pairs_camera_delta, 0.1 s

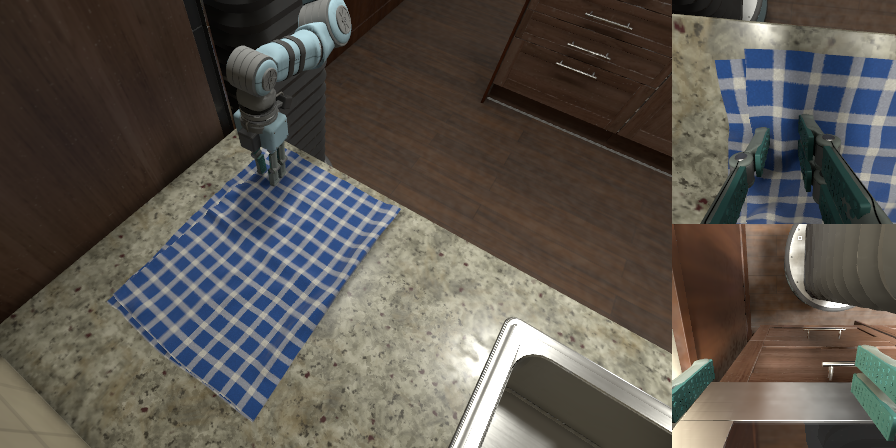R -566 -521 1069, -3 53 85, 82 49 -28, 120. L -138 -113 771, -4 53 85, 87 43 -23, 28. Camera 1527, 3 -53 -85

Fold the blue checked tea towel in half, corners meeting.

R: position x=+0 y=+1 z=+0 | L: position x=+0 y=+1 z=+2 grip=-8
